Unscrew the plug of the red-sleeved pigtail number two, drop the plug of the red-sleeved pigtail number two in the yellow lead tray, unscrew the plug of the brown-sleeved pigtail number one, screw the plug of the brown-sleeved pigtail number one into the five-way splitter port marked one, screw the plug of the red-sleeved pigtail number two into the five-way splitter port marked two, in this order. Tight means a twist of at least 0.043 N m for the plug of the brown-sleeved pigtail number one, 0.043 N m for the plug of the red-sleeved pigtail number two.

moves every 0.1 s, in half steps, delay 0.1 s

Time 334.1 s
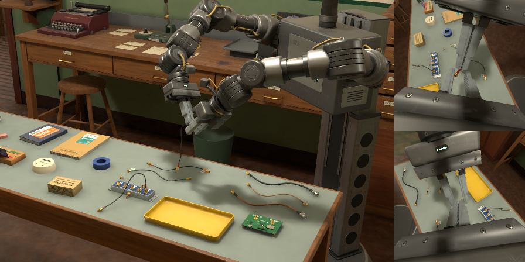C523 R497661633525575439426474438001e512596735 L497667631445577533574526562024e594594596

L500500500486494489500
R500498500504502503500
hold
hold
hold
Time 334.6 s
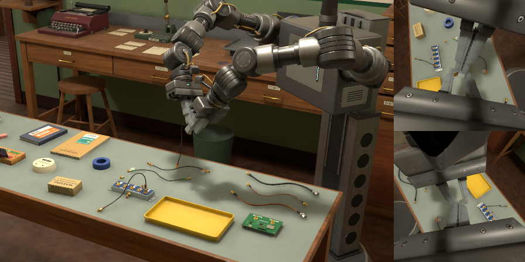C523 R497661633521579442426474438001e514595733 L497667630450583525574526562024e592591599

R502500500
hold
hold
L498502500495504505497
L496502499490506510494
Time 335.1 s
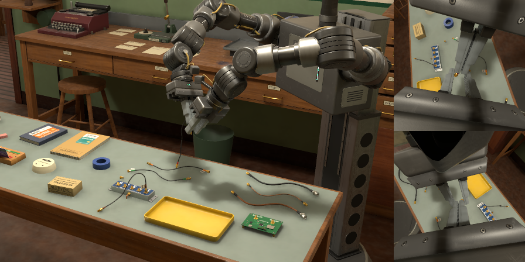C523 R497661633521579442426474438001e514595733 L497667631449583525574527562024e592591599

L494502499485506513500
L494502499485506513497
L494502499485508513500
L494502499485508511500e504510493
L496500499490504508500
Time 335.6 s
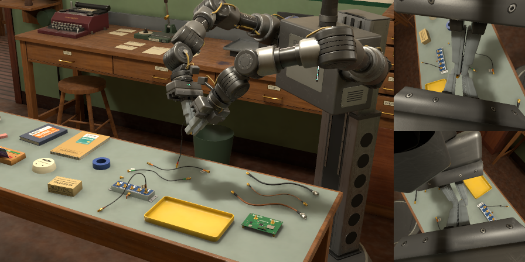C523 R497661633521579442426474438001e514595733 L496668630443580519574540555015e592591599

R500500500
hold
hold
L500500502500500500485
hold
hold
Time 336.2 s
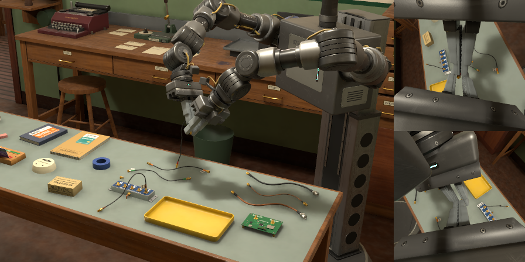C523 R497661633521579442426474438001e514595733 L495668630440579516573545552015e592592598

hold
hold
hold
hold
hold
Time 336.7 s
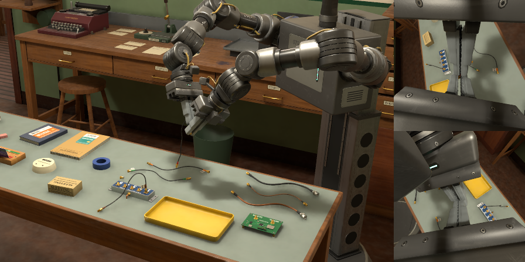C523 R497661633521579442426474438001e514595733 L495668630440579516573545552007e592592598

hold
hold
hold
hold
hold
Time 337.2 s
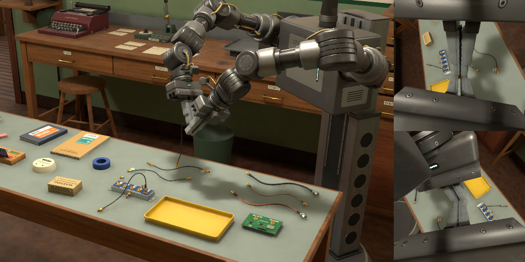C523 R497661633521579442426474438001e514595733 L495668630440579516573545552007e592592598

hold
hold
hold
hold
hold
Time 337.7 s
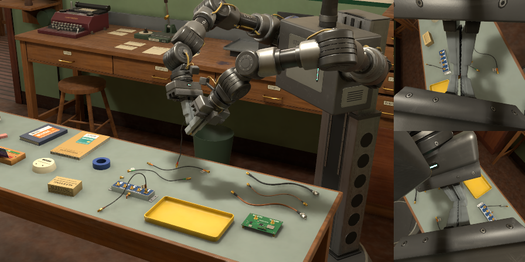C523 R497661633521579442426474438001e514595733 L495668630440579516573545552007e592592598

hold
hold
hold
hold
hold
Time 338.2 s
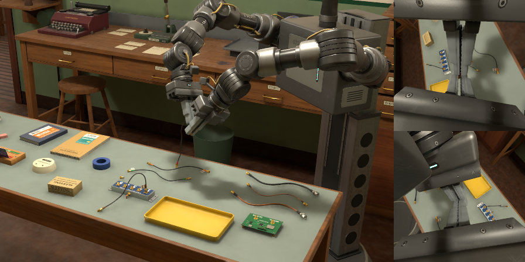C523 R497661633521579442426474438001e514595733 L495668630440579516573545552007e592592598

hold
hold
hold
hold
hold
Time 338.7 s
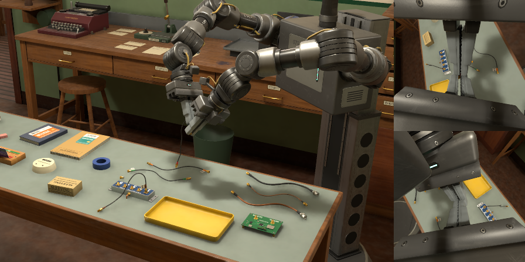C523 R497661633521579442426474438001e514595733 L495668630440579516573545552007e592592598

hold
hold
hold
hold
hold
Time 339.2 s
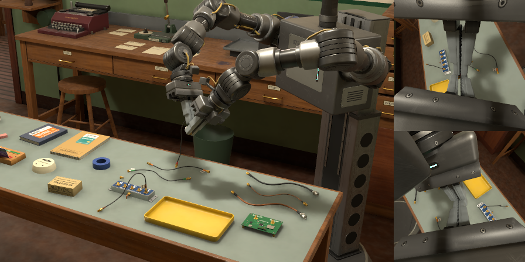C523 R497661633521579443426474438001e514595733 L496668630440579516573545552007e592592598

hold
hold
hold
hold
hold
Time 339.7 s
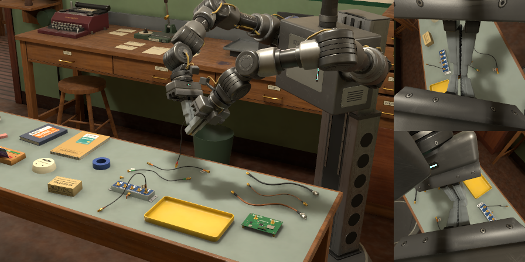C523 R497661633521579443426474438001e514595733 L496668630440579516573545552007e592592598

hold
hold
hold
hold
hold
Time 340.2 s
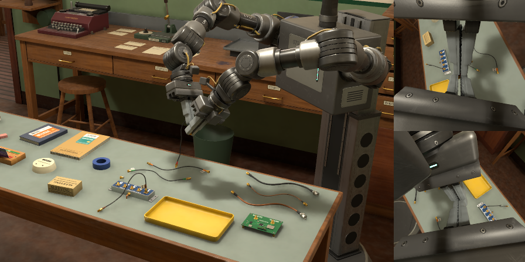C523 R497661633521579443426474438001e514595733 L496668630440579516573545552007e592592598

hold
hold
hold
hold
hold
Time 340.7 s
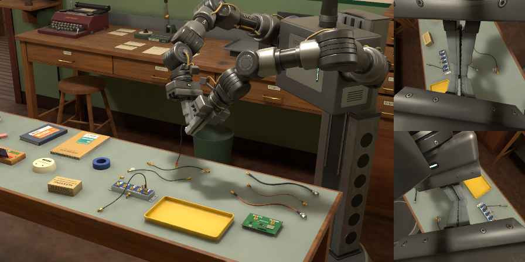C523 R497661633521579443426474438001e514595733 L496668630440579516573545552007e592592598

hold
hold
hold
hold
hold
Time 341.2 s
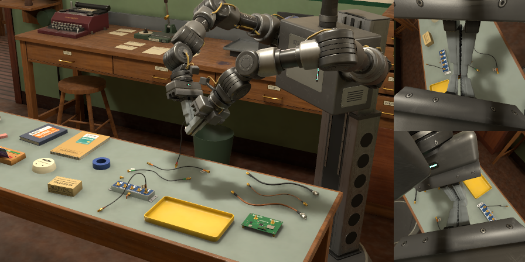C523 R497661633521579443426474438001e514595733 L496668630440579516573545552007e592592598

hold
hold
hold
hold
hold
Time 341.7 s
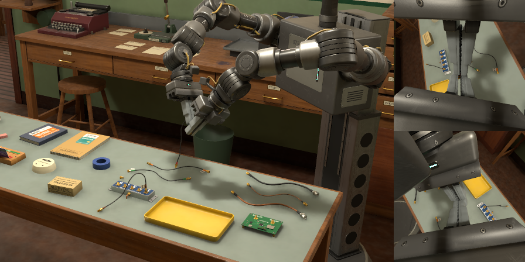C523 R497661633521579443426474438001e514595733 L496668630440579516573545552007e592592598

hold
hold
hold
hold
hold
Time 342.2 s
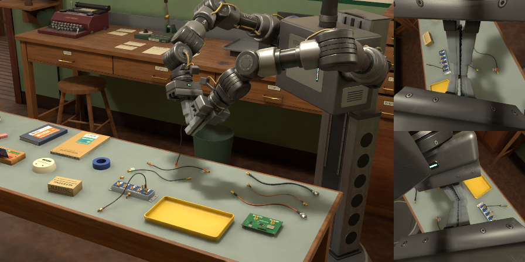C523 R497661633521579443426474438001e514595733 L496668630440579516573545552007e592592598

hold
hold
hold
hold
hold
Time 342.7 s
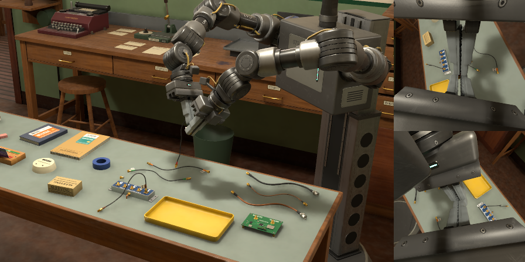C523 R497661633521579443426474438001e514595733 L496668630440579516573545552007e592592598

hold
hold
hold
hold
hold
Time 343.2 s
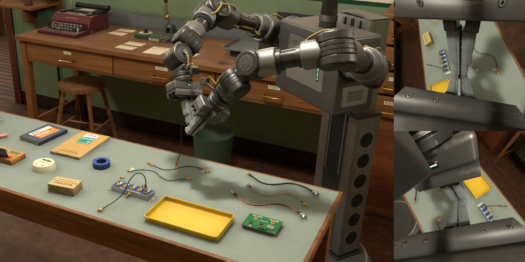C523 R497661633521579443426474438001e514595733 L496668630440579516573545552007e592592598

hold
hold
hold
hold
hold
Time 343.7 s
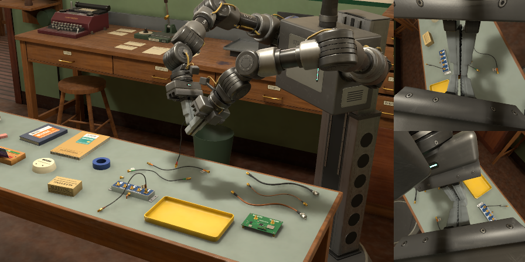C523 R497661633521579443426474438001e514595733 L496668630440579516573545552007e592592598

hold
hold
hold
hold
hold
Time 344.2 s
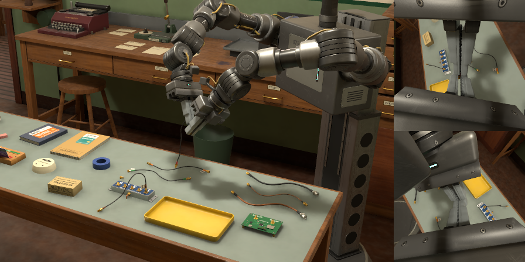C523 R497661633521579443426474438001e514595733 L496668630440579516573545552007e592592598

hold
hold
hold
hold
hold
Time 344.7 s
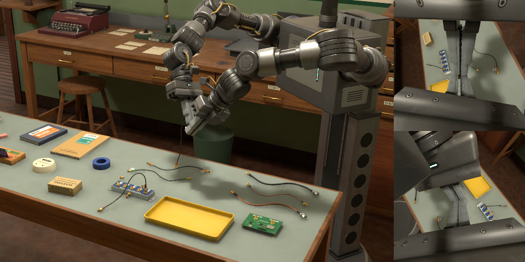C523 R497661633521579443426474438001e514595733 L496668630440579516573545552007e592592598

hold
hold
hold
hold
hold
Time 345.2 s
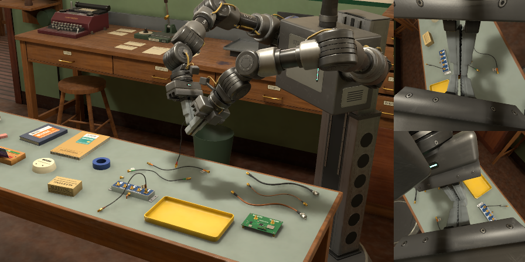C523 R497661633521579443426474438001e514595733 L496668630440579516573545552007e592592598

hold
hold
hold
hold
hold
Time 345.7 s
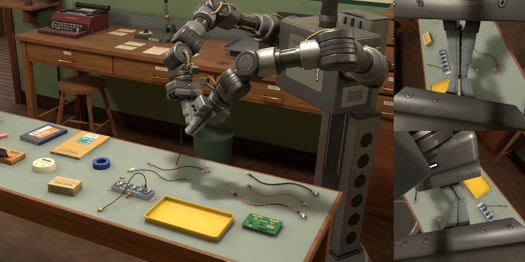C523 R497661633521579443426474438001e514595733 L496668630440579516573545552007e592592598

hold
hold
hold
hold
hold
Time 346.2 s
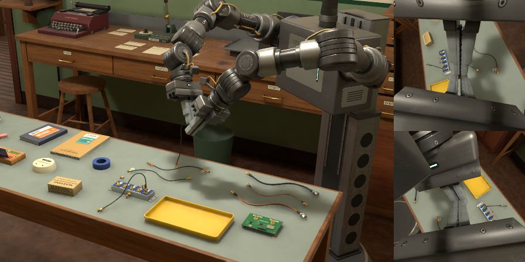C523 R497661633521579443426474438001e514595733 L496668630440579516573545552007e592592598

hold
hold
hold
hold
hold
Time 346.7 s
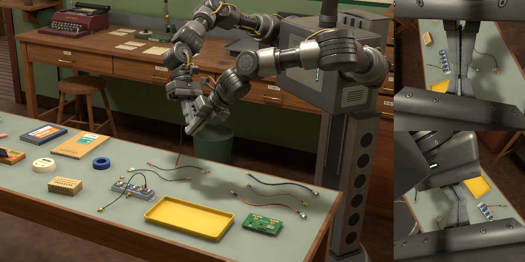C523 R497661633521579443426474438001e514595733 L496668630440579516573545552007e592592598

hold
hold
hold
hold
L500500502500500500506
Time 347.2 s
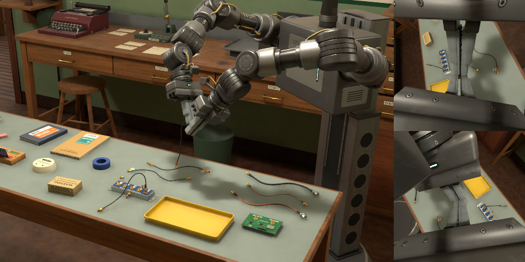C523 R497661633521579443426474438001e514595733 L496668630440579516573545552007e592592598

hold
L500500500500500500506
hold
hold
hold
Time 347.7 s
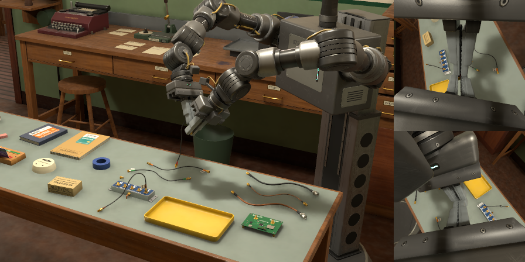C523 R497661633521579442426474438001e514595733 L495668630440579516573545552007e592592598

hold
hold
L502498500
hold
hold
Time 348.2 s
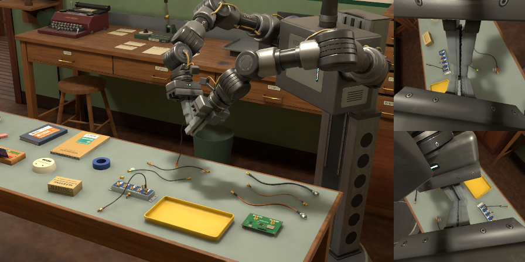C523 R497661633521579442426474438001e514595733 L496668630440579516573545552008e592592598

hold
hold
hold
hold
hold
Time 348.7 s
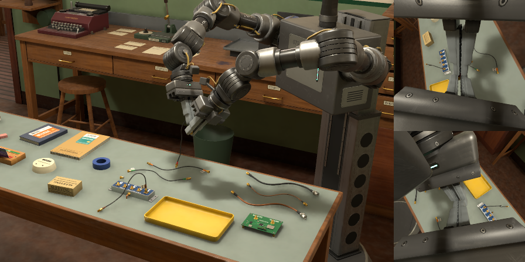C523 R497661633521579442426474438001e514595733 L496668630440579516573545552007e592592598

hold
hold
hold
hold
hold
